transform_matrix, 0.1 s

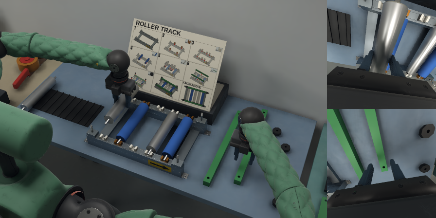R 646 -503 86, 0 0 -100, 3 -100 0, 46. L 662 21 153, 0 1 -100, 1 -100 -1, 43. Base. Camera -390 -682 1322, 65 32 -69, 43 -90 -1
right matrix: 0.999 0.032 0.001 0.646 0.032 -0.999 -0.002 -0.503 0.001 0.002 -1.000 0.086; gripper: 0.046
left matrix: 1.000 0.012 0.001 0.662 0.012 -1.000 0.006 0.021 0.002 -0.006 -1.000 0.153; gripper: 0.043
base: 0.000 0.000 0.000

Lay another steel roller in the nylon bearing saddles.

right matrix: 0.999 0.032 0.001 0.645 0.032 -0.999 -0.002 -0.503 0.001 0.002 -1.000 0.086
left matrix: 1.000 0.011 0.004 0.662 0.011 -1.000 0.003 -0.033 0.004 -0.003 -1.000 0.163; gripper: 0.034
